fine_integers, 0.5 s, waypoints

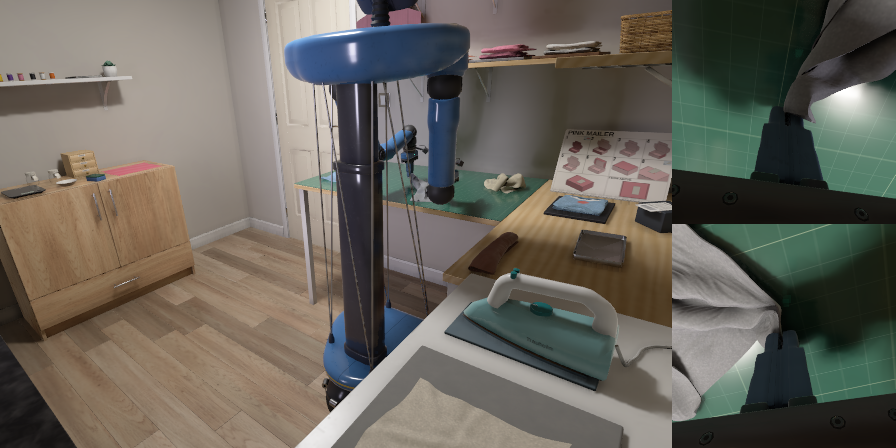R 391 -95 831, 12 0 -99, -9 -100 -1, 2. L 615 223 847, 6 0 -100, -100 1 -6, 3. Base. Camera -1204 -838 1380, 70 62 -36, 64 -76 -6
39149,-9464,83131,-31273,1391,-1866,213,61487,22273,84659,-21805,21957,-671,259,0,0,0

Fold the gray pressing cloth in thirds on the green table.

38851,-9781,82305,-31298,1385,-1614,3213,61670,22422,82729,-21924,22070,-427,3159,-1,-10,-1
